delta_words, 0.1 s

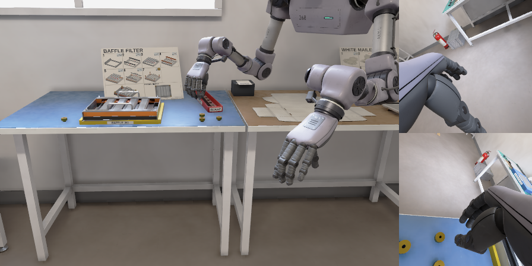R 6 329 1374, 0 100 1, -47 1 -88, 22, tips 15 29 125, 22 66 125, 5 65 125, -12 66 121, -32 66 109. L 233 340 689, 0 100 0, 85 0 52, 96, tips 15 12 123, 26 -105 124, 5 -106 125, -16 -106 122, -40 -102 103. Base. Camera 1225, 0 34 94, 100 -1 0

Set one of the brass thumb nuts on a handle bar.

R left 4 up 2 tipaway 0 open 1t500500500i500500500m500499500r500500500l500500500 L left 4 up 1 B487508510
